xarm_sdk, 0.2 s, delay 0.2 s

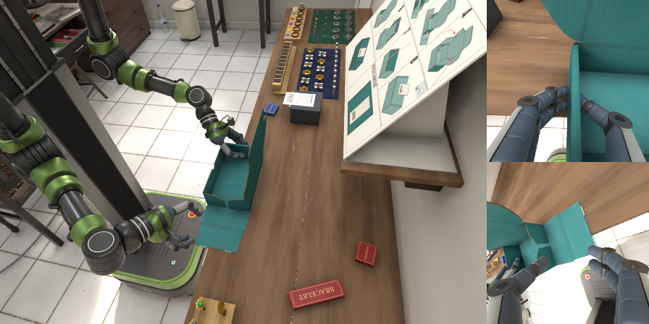R 435 -227 891, 40 45 -80, -25 -79 -57, 58, tips 0 -37 145, 12 38 146, -12 39 147. L 488 112 831, 70 -2 -71, -4 -100 0, 4, tips 0 16 144, 12 -5 146, -12 -4 146. Base. Camera 719 -549 1581, -22 62 -76, 97 23 -9
right.set_servo_cartesian([434.8, -227.2, 890.7, -144.7, -11.6, -25.6])
right.set_gripper_position(390)
right.move_thumb(0.0, -36.7, 145.2)
right.move_index(11.5, 37.8, 146.5)
right.move_middle(-11.5, 38.7, 146.7)
left.set_servo_cartesian([488.0, 111.7, 831.3, -179.8, -44.8, -2.2])
left.set_gripper_position(25)
left.move_thumb(0.0, 16.4, 144.1)
left.move_index(11.5, -4.9, 145.7)
left.move_middle(-11.5, -4.1, 145.6)
base.move(0.0, 0.0, 0.0)

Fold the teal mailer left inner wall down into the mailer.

right.set_servo_cartesian([417.7, -297.7, 828.2, -146.1, -0.2, -33.6])
right.set_gripper_position(401)
right.move_thumb(0.0, -38.7, 145.2)
right.move_index(11.5, 38.2, 146.2)
right.move_middle(-11.5, 38.5, 146.9)
left.set_servo_cartesian([488.0, 111.2, 830.6, -179.9, -44.8, -2.0])
left.set_gripper_position(0)
left.move_thumb(0.0, -2.6, 135.5)
left.move_index(11.5, 8.4, 139.0)
left.move_middle(-11.5, 10.3, 138.0)
